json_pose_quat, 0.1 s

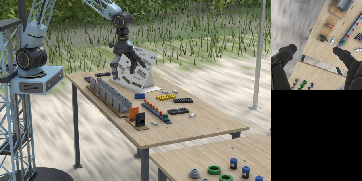R 633 -159 317, 2 3 -100, 57 82 4, 97, tips 0 -66 176, 30 124 157, 0 54 178, -30 124 157. Base. Camera 1033 -2410 925, -14 94 -30, 99 15 0
{"arm": {"position": [0.633, -0.159, 0.317], "rotation": [0.004, 0.298, 0.954, 0.018], "gripper": 0.097, "thumb": [0.000, -0.066, 0.176], "index": [0.030, 0.124, 0.157], "middle": [0.000, 0.054, 0.178], "ring": [-0.030, 0.124, 0.157]}, "base": [0.000, 0.000, 0.000]}

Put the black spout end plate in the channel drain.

{"arm": {"position": [0.646, -0.156, 0.303], "rotation": [0.009, 0.380, 0.925, 0.020], "gripper": 0.078, "thumb": [0.000, -0.057, 0.176], "middle": [0.000, 0.042, 0.178]}}
